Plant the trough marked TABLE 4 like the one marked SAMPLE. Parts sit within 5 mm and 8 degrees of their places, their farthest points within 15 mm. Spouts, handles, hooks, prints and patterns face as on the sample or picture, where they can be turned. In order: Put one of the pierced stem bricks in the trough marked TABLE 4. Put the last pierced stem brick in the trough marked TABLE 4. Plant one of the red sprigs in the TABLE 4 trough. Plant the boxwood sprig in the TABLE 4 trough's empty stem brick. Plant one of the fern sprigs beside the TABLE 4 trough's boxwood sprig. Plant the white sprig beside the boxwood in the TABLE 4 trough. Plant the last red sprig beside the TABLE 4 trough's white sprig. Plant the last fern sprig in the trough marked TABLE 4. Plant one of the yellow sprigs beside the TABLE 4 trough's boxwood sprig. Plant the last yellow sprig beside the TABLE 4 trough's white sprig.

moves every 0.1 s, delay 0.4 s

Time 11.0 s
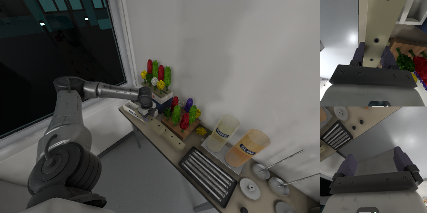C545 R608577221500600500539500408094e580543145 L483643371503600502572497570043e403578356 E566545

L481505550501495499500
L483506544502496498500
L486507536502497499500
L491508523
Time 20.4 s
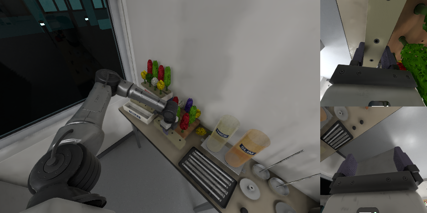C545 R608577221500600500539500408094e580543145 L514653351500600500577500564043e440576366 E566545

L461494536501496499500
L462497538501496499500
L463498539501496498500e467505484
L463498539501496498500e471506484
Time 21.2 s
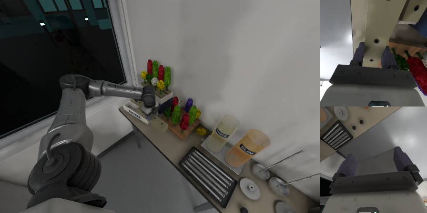C545 R608577221500600500539500408094e580543145 L486644374504600502570496571043e407577357 E566545

L467505534501496499500
L474505527501497499500
L483506517
L492507508501499500500
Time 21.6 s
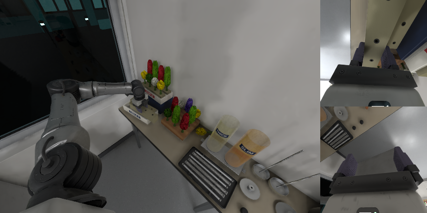C545 R608578221500600500539500408094e580543145 L471645391506600503565494576043e398579352 E566545

hold
hold
hold
L500500501
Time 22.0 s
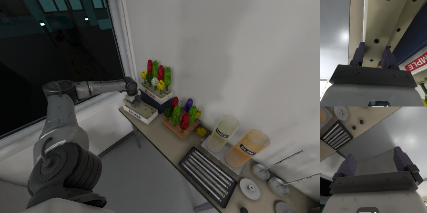C545 R608578221500600500539500408094e580543145 L459648403507600505562492578043e395580350 E566545

hold
hold
L500502500
L500504500
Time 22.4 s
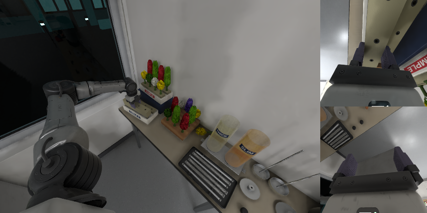C545 R608578221500600500539500408094e580543145 L459649403507600505561492579043e396580351 E566545

L500505500500500499500
L500504500
L498503500
L497502500
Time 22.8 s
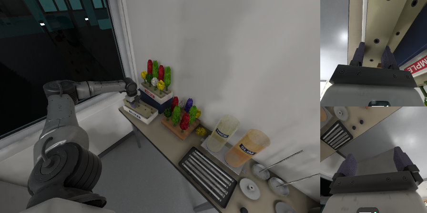C545 R608578221500600500539500408094e580543145 L459649404507600505561492579043e396580351 E566545

L498502500499500502500
L500504500498500503500
L501505501497500504500
L502505502497500504500
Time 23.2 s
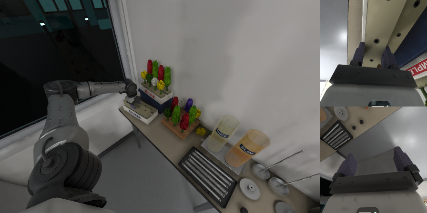C545 R608578221500600500539500408094e580543145 L458651404508600505561491579043e396580351 E566545

L502504502498500503500
L502505501499500502500
L501505500499500501500
L500506500
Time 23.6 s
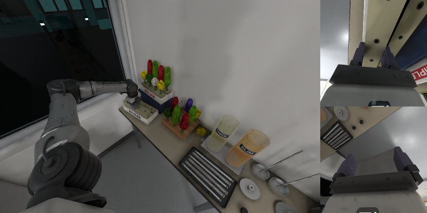C545 R608578221500600500539500408094e580543145 L458653404503600502561496579043e398579352 E566545

L500506500
L500505500
L500505500
L500506500
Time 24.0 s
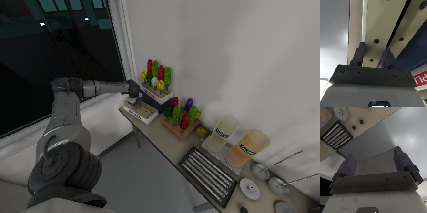C545 R608578221500600500539500408094e580543145 L459655404501600500561500579043e401579354 E566545

L500506500
L500505500
L500505501
L500505501
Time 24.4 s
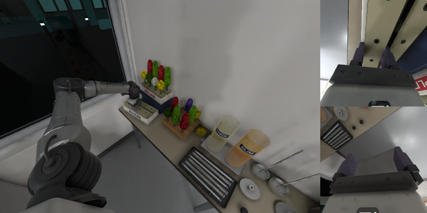C545 R608578221500600500539500408094e580543145 L459658404501600500561499579043e402579355 E566545

L500505500
hold
L500501500
hold
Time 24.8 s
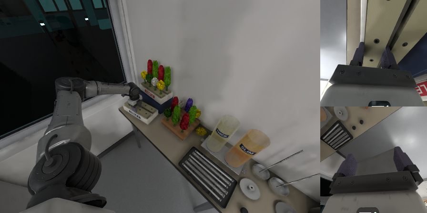C545 R608578221500600500539500408094e580543145 L459660404501600500561500579043e403579355 E566545

hold
L500501500500500500510
L500501500500500500508
hold
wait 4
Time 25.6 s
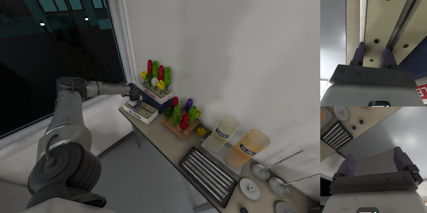C545 R608578221500600500539500408094e580543145 L459661404500600500561500579043e404579356 E566545

hold
L500493500
L501485500500501500496
L504481499500502500500e494503496
L510479497500504501500
L520473494501507501500
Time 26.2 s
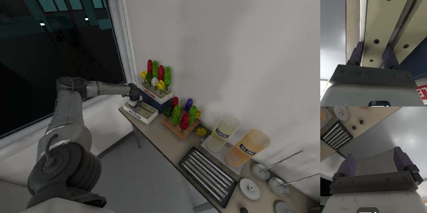C545 R608578221500600500539500408094e580543145 L459661404501600500561500579051e404579356 E566545

L528466491501510501500
L535463490501512501500
L539463489501513501500
L541465489501513501500
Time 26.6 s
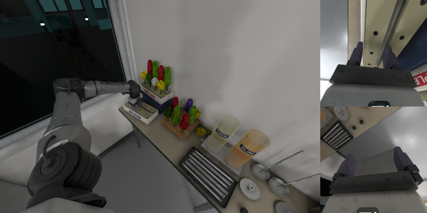C545 R608578221500600500539500408094e580543145 L461654404500600500564500577048e402579355 E566545

L543466490501513501500
L544468490501513501500
L545470490502513501500
L547473491502513501500
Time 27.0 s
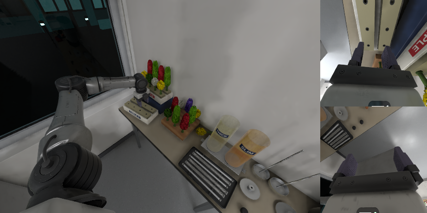C545 R608578221500600500539500408094e580543145 L475639399499600502576499565047e406578357 E566545

L550477492501513501500
L552483495501513501500
L552490498501513501500e548487508
L548495500501512500500
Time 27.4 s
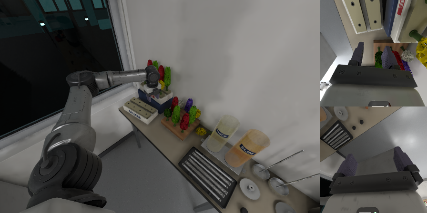C545 R608578221500600500539500408094e580543145 L493625394498600505587499549047e418575362 E566545

L541498502502509500500
L527503502501506500500
L514505501501503500500
L504505500
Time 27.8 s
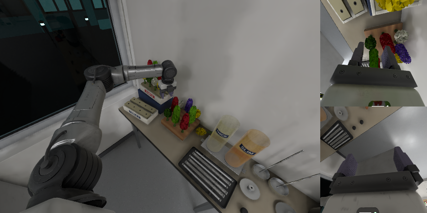C545 R608578221500600500539500408094e580543145 L515618391497600507595500532047e437570366 E566545

L501502500500500500500
hold
hold
L500506500
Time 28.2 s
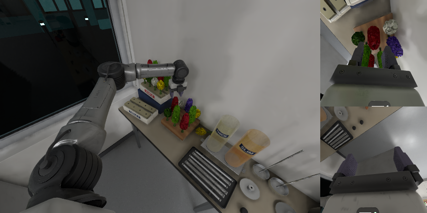C545 R608577221500600500539500408094e580543145 L527618392498600509598500522047e449568366 E566545

L500514500
L500523500
L500528500
L500528500
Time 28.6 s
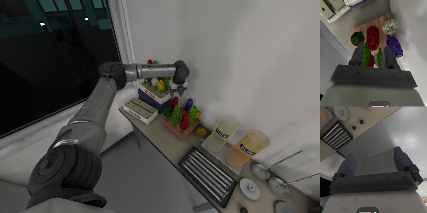C545 R608577221500600500539500408094e580543145 L528618392498600509598500522047e450568366 E566545

L500524500500500500492
L499518500
L499514500
L500508500
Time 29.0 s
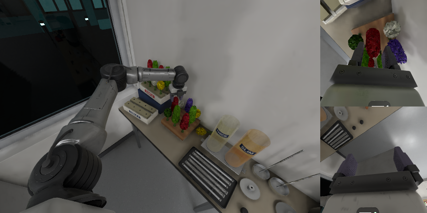C545 R608577221500600500539500408094e580543145 L528627392498600509598500522047e451570367 E566545

hold
L500501500500501500492
Le499497499
L499501500500500500500
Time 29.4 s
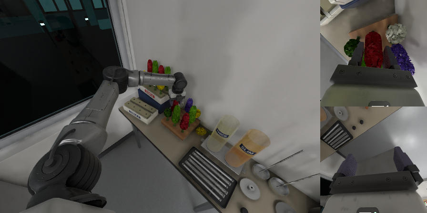C545 R608577221500600500539500408094e580543145 L528635392498600509598500522045e451573367 E566545

L500501499500500500492
hold
hold
L500501500500500500492
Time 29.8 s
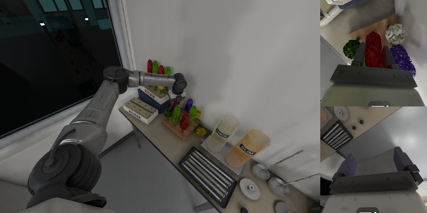C545 R608577221500600500539500408094e580543145 L528636392498600509598500521039e452573367 E566545

L500499500
L500492500
L500483500
L500476500500499500492
